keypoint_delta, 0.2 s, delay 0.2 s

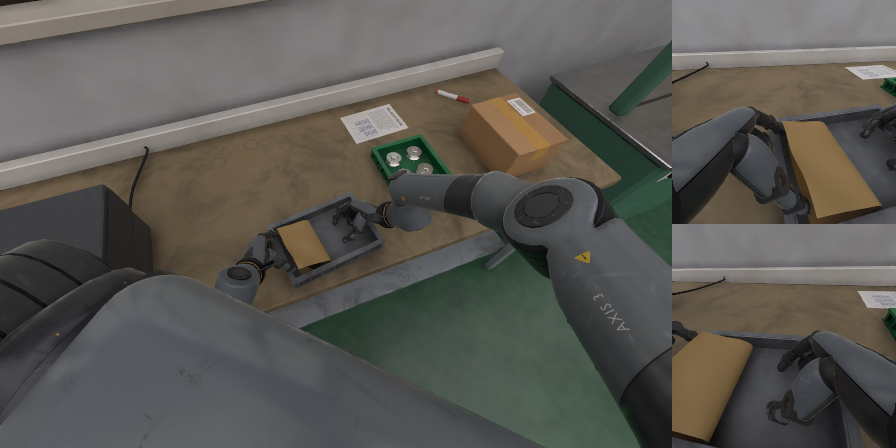R 18 695 397, -56 79 -27, -33 8 94, 27, tips 17 16 123, 26 75 125, 6 44 75, -13 40 67. L -135 673 316, 49 83 27, 54 -5 -84, 61, tips 17 6 123, 28 -99 125, 6 -44 75, -13 -40 67. Camera 1543, 0 86 51, 100 0 0

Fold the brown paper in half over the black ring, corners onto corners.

R499501498498500505502500496t500502500i500496500m500501500r500500499 L516489509497500503502499495t500500500i501500500m500500500r500500499
